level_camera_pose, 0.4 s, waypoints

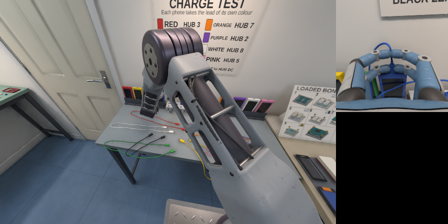R -61 384 695, 17 -4 99, 99 1 -17, 0, tips 19 -9 131, 18 5 131, -18 12 130, -18 -12 130. Base. Head 9 42. Camera 1415, 0 67 74, 100 0 0
R485596424517496599599501483000t500500500i500500500m500500500r500500500 B500500500 E500500

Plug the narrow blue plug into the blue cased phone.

R484596421517496598599501483049t500476501i500528499m500521500r500479500
